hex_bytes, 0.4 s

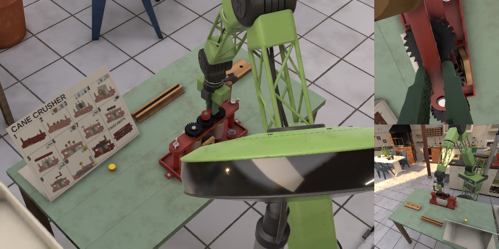R 96 1325 1253, 0 100 0, 70 0 -71, 15. Base. Camera 1499, 0 74 67, 100 -1 0

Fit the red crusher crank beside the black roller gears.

7FD804871800800800EF4800800800
